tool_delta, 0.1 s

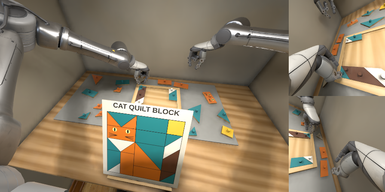R 273 352 585, -1 100 1, -62 -1 78, 11, tips 15 31 134, 16 70 136, 7 47 80, -11 43 71. L -14 458 574, -1 100 0, -89 -1 -45, 11, tips 15 -32 134, 17 -70 136, 7 -47 80, -11 -43 71. Base. Camera 543, 0 71 70, 100 0 0

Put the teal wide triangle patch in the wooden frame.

R493493502500500492499t500500500i500500500m500500500r500500500 L552457500501500501500t500500500i500500500m500500500r500500499 B500500500
